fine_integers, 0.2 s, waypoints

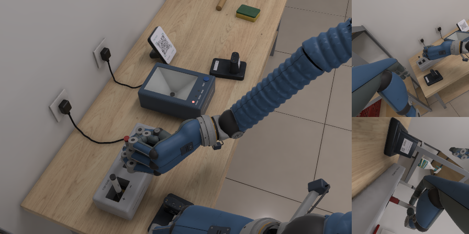R 1008 -39 161, 99 0 -10, 1 100 10, 1, tips 30 54 176, 33 91 179, 11 72 101, -19 69 90. L 675 195 271, 0 0 -100, -100 0 0, 154, tips 26 17 196, 37 -167 198, 7 -168 200, -22 -169 194. Camera 614 393 989, 28 -55 -79, -92 -38 -6
100802,-3897,16111,806,16729,750,142,2968,5445,17631,3269,9116,17880,1116,7236,10134,-1870,6918,9002,67534,19508,27100,-22209,22214,33,15360,2643,1729,19638,3711,-16707,19849,708,-16769,19955,-2208,-16856,19366

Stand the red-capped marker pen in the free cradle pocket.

100770,-3929,13298,818,16692,743,0,3055,5869,17503,3308,8660,17683,1119,7241,10120,-1868,6932,9006,67535,19517,27094,-22200,22226,32,15360,2642,1730,19638,3711,-16706,19849,708,-16769,19955,-2208,-16856,19366
